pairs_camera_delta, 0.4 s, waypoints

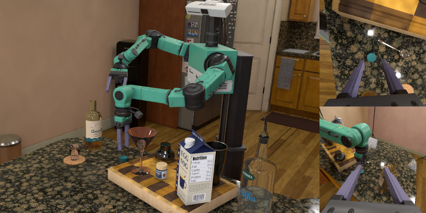R -205 -75 1743, -6 69 -72, -100 -6 3, 60. L -156 169 1631, -1 97 25, -44 22 -87, 46. Camera 707, 5 -96 -29

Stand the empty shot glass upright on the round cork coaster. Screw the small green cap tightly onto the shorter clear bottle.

R: position x=-55 y=+49 z=+4 rotation rx=-16.4 ry=+20.8 rz=+10.5 | L: position x=+6 y=+2 z=+4 rotation rx=+2.3 ry=-7.0 rz=+0.4
